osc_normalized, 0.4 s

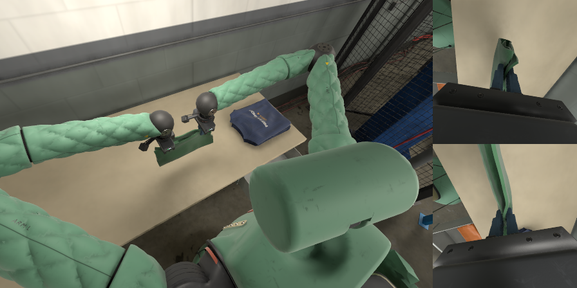R 594 -101 1093, 17 0 -99, 99 2 17, 8. L 591 87 1093, 17 0 -98, 98 3 17, 8. Base. Camera 109 205 1828, 44 -37 -82, -54 -84 9

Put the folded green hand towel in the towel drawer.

[0.001, 0.003, 0.000, 0.000, 0.000, 0.000, 0.93, 0.001, 0.003, 0.000, 0.000, 0.000, 0.000, 0.87, 0.000, 0.001, -0.158]
